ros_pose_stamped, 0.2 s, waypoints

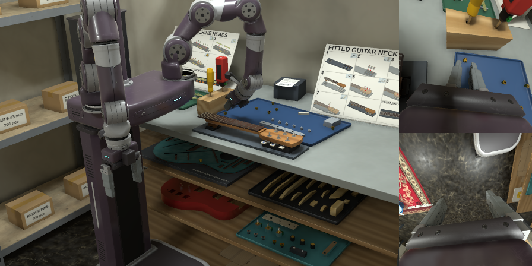R 301 -337 87, 0 0 -100, 0 100 0, 94. L 116 424 58, -70 28 -65, 26 96 13, 21. Base. Camera 1298 -1159 767, -60 70 -39, 77 63 -5
right_pose: {position: {x: 0.3007, y: -0.3374, z: 0.0865}, orientation: {x: 0.000, y: -1.000, z: -0.001, w: 0.001}}
right_gripper: {position: 0.0940}
left_pose: {position: {x: 0.1164, y: 0.4238, z: 0.0578}, orientation: {x: -0.093, y: -0.905, z: -0.113, w: 0.400}}
left_gripper: {position: 0.0210}
base: {forward: 0.0000, left: 0.0000, turn_left: 0.000}

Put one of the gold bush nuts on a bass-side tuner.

right_pose: {position: {x: 0.3006, y: -0.3377, z: 0.0864}, orientation: {x: 0.000, y: -1.000, z: 0.000, w: 0.001}}
left_pose: {position: {x: 0.1111, y: 0.4270, z: 0.0508}, orientation: {x: -0.153, y: -0.889, z: -0.090, w: 0.421}}
base: {forward: -0.0001, left: 0.0000, turn_left: 0.000}
